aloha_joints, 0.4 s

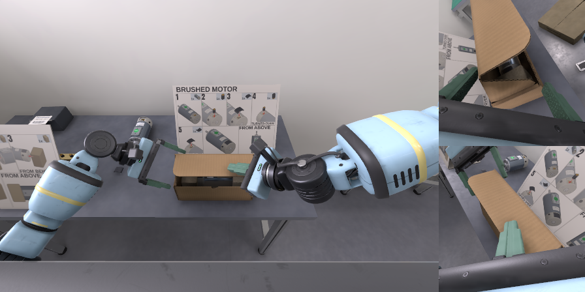R joints 121 34 -133 131 2 -36 -100, 424 -38 998, 52 63 -57, 85 -43 31, 0. L joints 40 33 -24 99 85 -79 76, 467 144 935, 7 -79 -61, -70 39 -59, 109. Torso joints 490. Base. Head 0 48. Camera 129 0 1413, 67 0 -74, 0 -100 0
[0.692, 0.572, -0.411, 1.727, 1.481, -1.371, 1.324, 0.99, 2.105, 0.602, -2.325, 2.286, 0.032, -0.635, -1.744, 0.00, 0.490, 0.000, 0.000, 0.000, 0.001, 0.832]

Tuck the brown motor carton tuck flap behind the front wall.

[0.686, 0.572, -0.415, 1.732, 1.477, -1.371, 1.323, 0.99, 1.950, 0.536, -2.282, 2.237, 0.002, -0.787, -1.672, 0.00, 0.490, 0.000, 0.000, 0.000, 0.001, 0.832]
